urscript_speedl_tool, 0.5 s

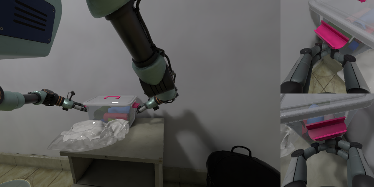R -31 301 797, -76 53 37, 43 0 90, 0, tips 0 -6 129, 12 3 130, -12 3 130. L -373 294 858, 71 53 47, 55 0 -83, 0, tips 0 5 145, 12 -3 146, -12 -5 146. Base. Camera 388, -1 23 97, 100 6 0

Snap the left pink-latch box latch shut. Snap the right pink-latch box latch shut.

speedl(in_tool([0.052, 0.001, -0.046, 0.00, 0.00, 0.00]), a=5) # right
rq_move(255) # right
set_thumb([0.000, 0.000, 0.000]) # right
set_index([0.000, 0.000, 0.000]) # right
set_middle([0.000, 0.000, 0.000]) # right
speedl(in_tool([0.055, -0.008, -0.044, 0.00, 0.00, 0.00]), a=5) # left
rq_move(255) # left
set_thumb([0.000, -0.009, -0.006]) # left
set_index([0.000, 0.009, -0.005]) # left
set_middle([0.000, 0.009, -0.003]) # left
set_base([0.000, 0.000, 0.000])
